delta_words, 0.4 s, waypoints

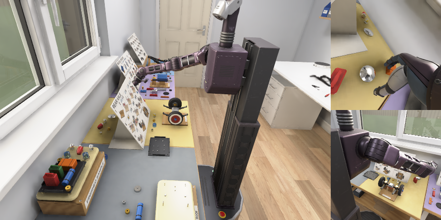R -232 669 1354, 0 100 1, -92 0 -38, 64, tips 12 1 105, 20 78 106, 5 78 105, -8 34 55, -18 33 49. Base. Camera 734, 2 50 86, 100 -3 0

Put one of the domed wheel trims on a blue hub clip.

R right 5 down 39 near 28 tipaway 0 close 1t500501500i500500500m500500500r500500499l500500500 B500500500
